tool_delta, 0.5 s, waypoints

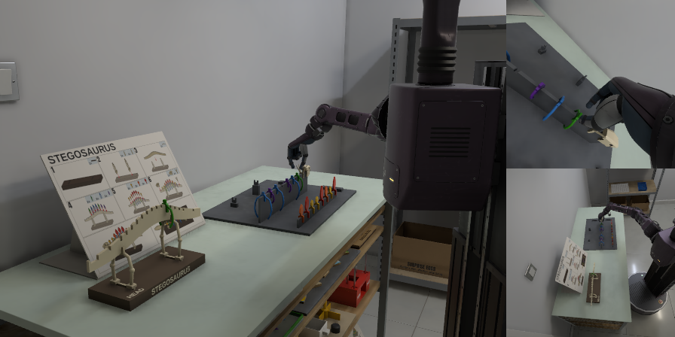R 149 352 1596, 0 100 1, -90 0 44, 8, tips 13 25 105, 13 54 106, 5 37 63, -8 34 56, -18 32 50. Base. Camera 474, 0 22 98, 100 0 0

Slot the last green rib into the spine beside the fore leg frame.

R499501523501501500499t500501499i500500500m500500500r499500500l499500500 B500500500
